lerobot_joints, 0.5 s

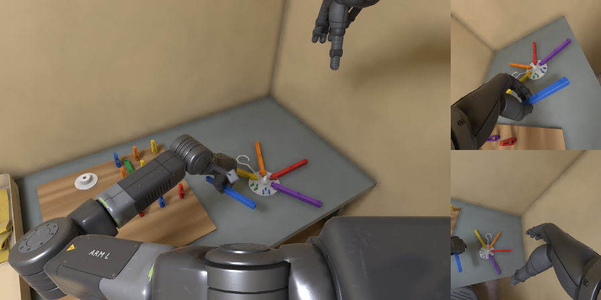R joints 126 9 -82 84 -92 97 -105, 435 45 505, -1 -1 -100, 100 0 -1, 96, tips 15 -12 123, 21 106 124, 4 106 125, -13 107 122, -28 104 102. L joints 36 63 -47 116 65 -56 9, 414 229 105, -4 -5 -100, -80 59 1, 10, tips 15 -33 124, 24 -57 126, 6 -58 125, -10 -42 56, -22 -42 51. Torso joints 388. Base. Camera -97 260 741, 72 -4 -69, -2 -100 4
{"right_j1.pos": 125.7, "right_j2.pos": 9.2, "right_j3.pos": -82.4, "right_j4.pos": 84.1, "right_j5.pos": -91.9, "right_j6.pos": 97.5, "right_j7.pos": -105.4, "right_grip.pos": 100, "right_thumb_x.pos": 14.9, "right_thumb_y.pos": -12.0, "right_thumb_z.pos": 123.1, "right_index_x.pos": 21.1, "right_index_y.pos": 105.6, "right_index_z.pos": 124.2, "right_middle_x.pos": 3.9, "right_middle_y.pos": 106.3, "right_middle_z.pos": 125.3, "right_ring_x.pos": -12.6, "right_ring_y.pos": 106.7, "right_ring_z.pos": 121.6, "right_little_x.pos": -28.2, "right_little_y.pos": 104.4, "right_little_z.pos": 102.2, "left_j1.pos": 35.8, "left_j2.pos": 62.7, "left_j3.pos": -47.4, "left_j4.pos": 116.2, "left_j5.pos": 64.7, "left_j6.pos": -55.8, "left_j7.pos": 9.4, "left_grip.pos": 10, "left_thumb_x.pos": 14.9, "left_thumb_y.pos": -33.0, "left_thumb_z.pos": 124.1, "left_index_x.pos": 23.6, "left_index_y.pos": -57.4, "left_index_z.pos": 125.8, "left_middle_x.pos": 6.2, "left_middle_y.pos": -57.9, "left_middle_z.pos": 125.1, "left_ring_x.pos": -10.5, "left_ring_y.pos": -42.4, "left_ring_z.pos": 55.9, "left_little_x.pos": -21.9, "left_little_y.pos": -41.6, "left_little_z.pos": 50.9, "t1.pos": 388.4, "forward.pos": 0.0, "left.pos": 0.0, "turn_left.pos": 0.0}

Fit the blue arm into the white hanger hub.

{"right_j1.pos": 125.7, "right_j2.pos": 9.2, "right_j3.pos": -82.3, "right_j4.pos": 84.1, "right_j5.pos": -91.8, "right_j6.pos": 97.5, "right_j7.pos": -105.3, "right_grip.pos": 100, "right_thumb_x.pos": 14.9, "right_thumb_y.pos": -12.0, "right_thumb_z.pos": 123.1, "right_index_x.pos": 21.1, "right_index_y.pos": 105.6, "right_index_z.pos": 124.2, "right_middle_x.pos": 3.9, "right_middle_y.pos": 106.3, "right_middle_z.pos": 125.3, "right_ring_x.pos": -12.6, "right_ring_y.pos": 106.7, "right_ring_z.pos": 121.6, "right_little_x.pos": -28.2, "right_little_y.pos": 104.3, "right_little_z.pos": 102.2, "left_j1.pos": 49.3, "left_j2.pos": 40.0, "left_j3.pos": -55.5, "left_j4.pos": 97.2, "left_j5.pos": 85.4, "left_j6.pos": -70.5, "left_j7.pos": -35.8, "left_grip.pos": 0, "left_thumb_x.pos": 16.2, "left_thumb_y.pos": -43.9, "left_thumb_z.pos": 120.9, "left_index_x.pos": 23.1, "left_index_y.pos": -50.7, "left_index_z.pos": 123.6, "left_middle_x.pos": 5.9, "left_middle_y.pos": -53.8, "left_middle_z.pos": 123.3, "left_ring_x.pos": -10.7, "left_ring_y.pos": -42.6, "left_ring_z.pos": 55.5, "left_little_x.pos": -21.2, "left_little_y.pos": -40.7, "left_little_z.pos": 51.7, "t1.pos": 388.4, "forward.pos": 0.0, "left.pos": -0.2, "turn_left.pos": 0.0}
